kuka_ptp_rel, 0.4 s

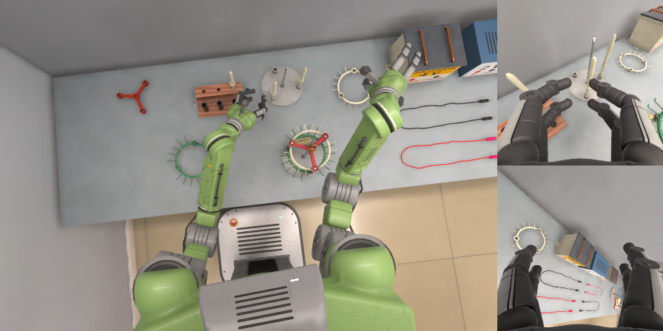R joints 20 4 51 100 38 -131 70, 562 -417 397, 66 -42 -62, 34 -57 75, 126, tips 18 -74 147, 18 74 147, -18 74 147, -18 -74 147. L joints -19 -17 45 88 38 -72 90, 583 -44 191, 67 -51 -54, -61 -79 0, 25, tips 18 20 147, 18 -21 147, -18 -20 146, -18 21 146. Torso joints 738. Base. Camera 235 -2 1345, 11 1 -99, -11 -99 -2

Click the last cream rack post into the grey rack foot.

L: PTP_REL {A1 12.77, A2 5.98, A3 -3.73, A4 -7.45, A5 13.34, A6 -1.65, A7 -15.41}
